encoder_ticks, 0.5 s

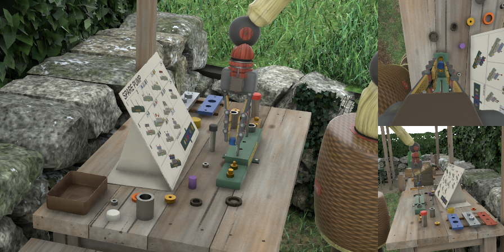R joints -6 -2 33 110 13 37 -75, 482 89 148, 5 14 -99, 95 -31 0, 19. Torso joints 228. Base. Camera 751 1636 804, -9 -92 -38, -100 8 5
1974,2022,2421,3294,2192,2467,1192,19,228,0,0,2048

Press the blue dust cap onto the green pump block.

1965,2061,2462,3285,2227,2394,1163,1,228,0,0,2048
